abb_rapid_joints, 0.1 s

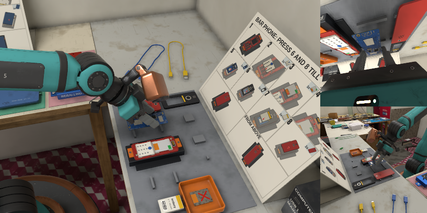R joints 11 -27 138 -12 31 18, 484 -110 55, 57 -23 -79, 37 93 0, 45. Camera 155 -583 649, 44 57 -69, 80 -60 1
MoveAbsJ [11.3,-26.7,138.1,-12.1,31.5,18.4], vmax, fine, tool0;
g_MoveTo 44.9;

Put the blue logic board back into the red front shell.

MoveAbsJ [21.3,-27.7,137.1,-0.4,32.2,0.6], vmax, fine, tool0;
g_MoveTo 38.1;
